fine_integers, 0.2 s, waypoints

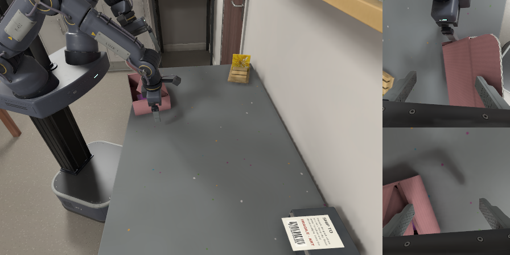R 531 -33 68, -9 22 -97, 40 -88 -24, 110. L 445 78 235, 37 1 -93, -86 -37 -35, 99. Base. Camera 929 -697 629, -27 70 -66, 94 34 -3
53113,-3303,6752,-28405,-6146,641,11000,44531,7758,23500,-23874,16209,-4464,9939,0,0,0

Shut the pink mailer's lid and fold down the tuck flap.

53012,-3590,4856,-29228,-6153,466,11000,43324,5241,24027,-23284,15738,-5043,9955,7,-1,-3
